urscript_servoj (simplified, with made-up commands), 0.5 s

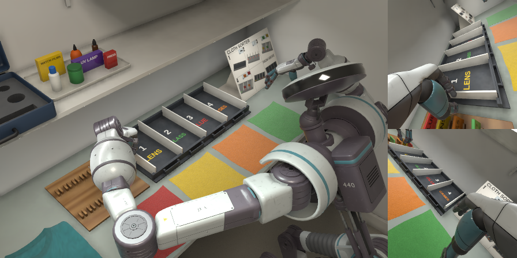R joints 31 63 35 130 82 -93 5, 522 -446 175, 0 -1 -100, 92 39 0, 119, tips 21 -14 152, 30 130 154, 6 130 155. L joints 113 68 -75 100 104 -61 -30, 744 332 98, 0 -1 -100, -54 84 -1, 14, tips 21 -41 153, 30 -75 154, 6 -75 154. Torso joints 310. Base. Camera -192 963 1131, 53 -57 -63, -72 -69 2
right: servoj([0.5478, 1.0997, 0.6066, 2.2756, 1.4322, -1.6306, 0.0908])
right: rq_move(0)
right: set_thumb([0.021, -0.014, 0.152])
right: set_index([0.030, 0.130, 0.154])
right: set_middle([0.006, 0.130, 0.155])
left: servoj([1.9803, 1.1826, -1.3145, 1.7408, 1.8235, -1.0708, -0.5207])
left: rq_move(225)
left: set_thumb([0.021, -0.041, 0.153])
left: set_index([0.030, -0.075, 0.154])
left: set_middle([0.006, -0.075, 0.154])
set_torso([0.310])
set_base([0.000, 0.000, 0.0000])

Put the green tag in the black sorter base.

right: servoj([0.5477, 1.1006, 0.6056, 2.2756, 1.4313, -1.6304, 0.0908])
left: servoj([2.0111, 1.2863, -1.3637, 1.8922, 1.5766, -0.9754, -0.0481])
left: rq_move(226)
